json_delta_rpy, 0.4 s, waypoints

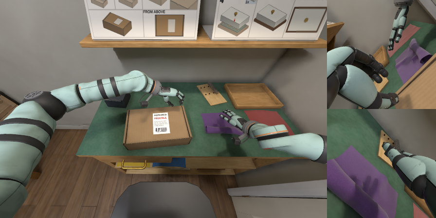R 410 -315 68, 14 0 -99, 99 -1 14, 25, tips 51 85 63, 22 118 84, 3 128 87. L 495 -62 144, 2 -39 -92, -3 92 -39, 29, tips 12 -19 104, 18 -60 105, 3 -60 105. Base. Head 0 43. Camera 154 -1 537, 62 0 -79, 0 -100 0

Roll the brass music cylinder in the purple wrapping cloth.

{"right": {"position": {"x": -6.0, "y": 2.4, "z": -8.8}, "rotation": {"roll": 3.5, "pitch": -3.6, "yaw": -0.6}, "thumb": {"thumb_x": -4.8, "thumb_y": 2.3, "thumb_z": -0.4}, "index": {"index_x": 0.4, "index_y": 2.5, "index_z": -2.9}, "middle": {"middle_x": 0.0, "middle_y": 0.9, "middle_z": -1.8}}, "left": {"position": {"x": 0.1, "y": 0.1, "z": -0.1}, "rotation": {"roll": -0.1, "pitch": 0.0, "yaw": 0.0}, "grip": 0.36, "thumb": {"thumb_x": 0.1, "thumb_y": -0.6, "thumb_z": 0.0}, "index": {"index_x": 0.0, "index_y": 0.6, "index_z": 0.0}, "middle": {"middle_x": 0.0, "middle_y": -0.1, "middle_z": 0.0}}, "base": {"forward": 0.0, "left": -0.1, "turn_left": 0.0}, "head": {"pan": -0.1, "tilt": 0.0}}
